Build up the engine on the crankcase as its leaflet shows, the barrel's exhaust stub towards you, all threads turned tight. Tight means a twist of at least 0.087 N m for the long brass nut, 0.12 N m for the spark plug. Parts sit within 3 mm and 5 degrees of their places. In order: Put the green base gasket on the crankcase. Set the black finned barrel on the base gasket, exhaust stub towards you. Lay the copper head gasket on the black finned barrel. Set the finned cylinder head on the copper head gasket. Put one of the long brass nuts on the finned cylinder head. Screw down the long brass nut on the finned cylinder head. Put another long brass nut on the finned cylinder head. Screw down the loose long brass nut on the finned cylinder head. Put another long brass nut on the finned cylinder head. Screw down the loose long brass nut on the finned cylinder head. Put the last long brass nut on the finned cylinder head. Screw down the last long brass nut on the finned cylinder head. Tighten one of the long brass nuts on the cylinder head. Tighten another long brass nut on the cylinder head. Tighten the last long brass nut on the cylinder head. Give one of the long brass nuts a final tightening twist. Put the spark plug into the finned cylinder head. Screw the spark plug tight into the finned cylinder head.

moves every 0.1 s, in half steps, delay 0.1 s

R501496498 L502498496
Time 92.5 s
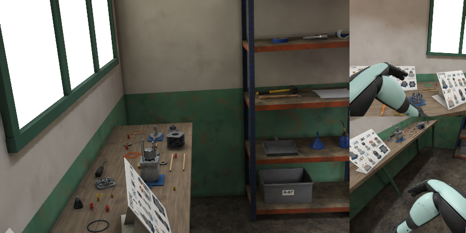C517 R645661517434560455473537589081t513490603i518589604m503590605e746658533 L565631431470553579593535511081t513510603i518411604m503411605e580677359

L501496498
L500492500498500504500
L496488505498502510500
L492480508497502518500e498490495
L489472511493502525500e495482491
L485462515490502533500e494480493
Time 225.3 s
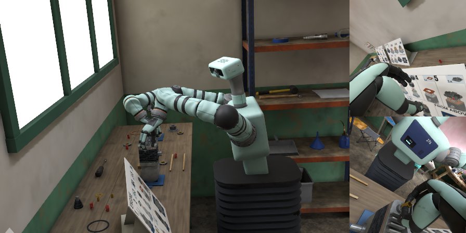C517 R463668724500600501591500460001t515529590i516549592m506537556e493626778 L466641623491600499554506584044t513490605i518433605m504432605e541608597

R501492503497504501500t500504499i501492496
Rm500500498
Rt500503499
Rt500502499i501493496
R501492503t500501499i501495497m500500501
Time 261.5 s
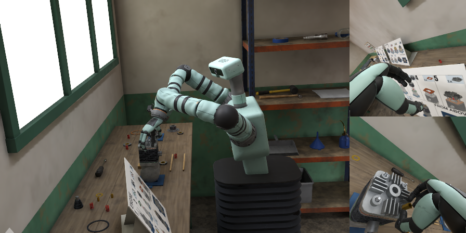C517 R463668725500600501409500541013t514522591i514557592m506537563e507599782 L466641623491600499554506584044t513490605i518433605m504432605e541608597

R500498504498398499500t500509500
R500498504498398499500
R500498504498398499500t500502499i500495500
R498498504498422499500i500495500
R497498503498464499500t500494499i500499499
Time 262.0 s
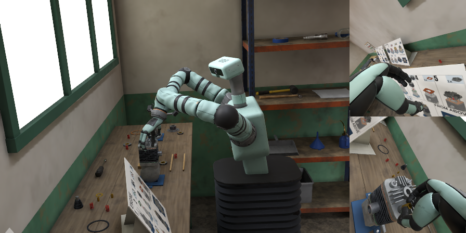C517 R464668725500600501416500445003t514530591i515552592m506537563e508608806 L466641623491600499554506584044t513490605i518433605m504432605e541608597

R498500504t500500499i500497498m500500499
R501500503t501505497i502494496m500500497
R504500502498526499500t501508497i501492496
R504500502498568499500t501505498i501495498m500500497
R504498502500598500500t501506498i501494497m500500497
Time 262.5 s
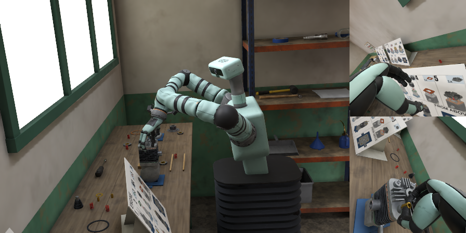C517 R463668725500600500421500438002t515528589i516548590m506537560e507610808 L465641623491600499554506584044t513490605i518433605m504432605e541608597

R504498500500608500500i501493497
R504496500500610500500t501507497i501492496m500500497
R504496500502610501500t501508496
R504498500504608502500t501510496i502489495m500500497
R505498498502608501500
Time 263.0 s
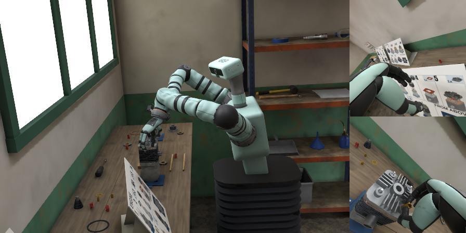C517 R463669725501600499405501532001t514529589i515548591m506537556e506600786 L465641623491600499554506584044t513490605i518433605m504432605e541608597

R503498497501610503500m500500498
R503498497502610501500i501490494m500500498
R502498496502608501500t503507497i500491495m500501498
R502498496502608501500t502506497i499492495
R502498494500608500500t503504498i499493496e486548446
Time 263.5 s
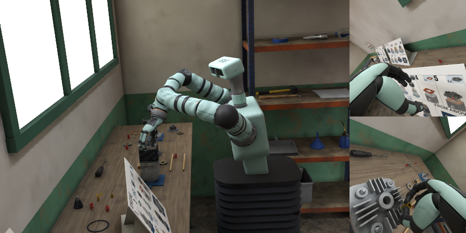C517 R464668725500600500478500598000t513530590i518548592m506537553e505602762 L466641623491600498554506584044t513490605i518433605m504432605e541608597

R502500494499608502500t502503498i500494496
R502500494501608503500t501502499
R502498494502608501500
R501500494500608500500t501503499i501491495
R500500496500608500500t501504498i502489494
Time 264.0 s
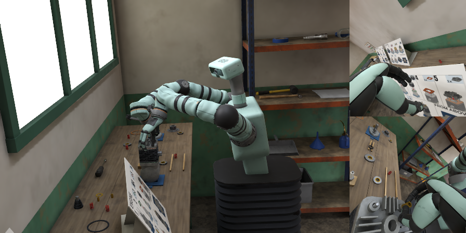C517 R464668724500600500573500569001t515531589i516550592m506538553e501614753 L466641623491600498554506584044t513490605i518433605m504432605e541608597

R499500497500608500500
R498502499500608500500i502488493
R497502501498610499500
R497500501498610499500t500505498i498488493e486538618
R499496502498586499500t501507498i497488493
